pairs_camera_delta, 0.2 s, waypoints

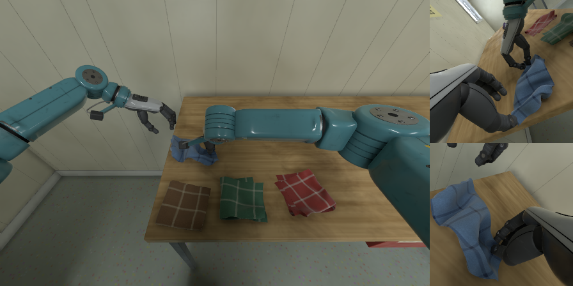R -16 26 539, 0 70 71, -12 -71 70, 0, tips 18 42 122, 23 57 124, 4 56 124. L -179 -52 537, 23 67 71, -95 32 0, 41, tips 14 -19 124, 22 -75 126, 4 -75 126. Base. Head 0 45. Camera 1226, 0 -71 -71

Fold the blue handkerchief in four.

R: position x=+1 y=-19 z=-12 rotation rx=+0.1 ry=+0.0 rz=+0.0 thumb thumb_x=+2 thumb_y=+30 thumb_z=-17 index index_x=-4 index_y=-22 index_z=-11 middle middle_x=+0 middle_y=-10 middle_z=-5 | L: position x=-9 y=-2 z=-10 rotation rx=-0.5 ry=-6.4 rz=-4.2 grip=+1 thumb thumb_x=+0 thumb_y=+0 thumb_z=+0 index index_x=+0 index_y=+0 index_z=+0 middle middle_x=+0 middle_y=+0 middle_z=+0 | base forward=+0 left=+0 turn_left=+0.0
